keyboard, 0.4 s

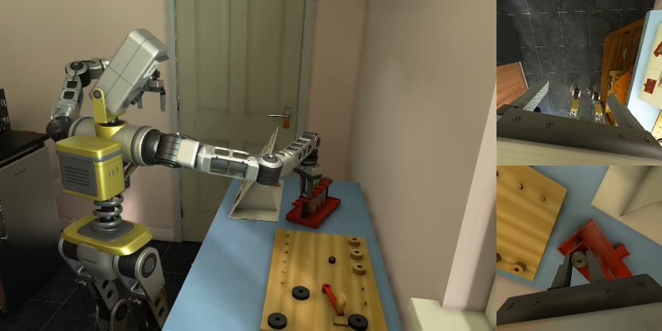R 238 638 1420, 0 100 -1, -53 1 85, 27. L -414 399 1762, 0 100 0, 92 0 -39, 110. Base. Camera 1626, 1 35 94, 100 -3 0

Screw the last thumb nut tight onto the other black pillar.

R> d1 e48 x7
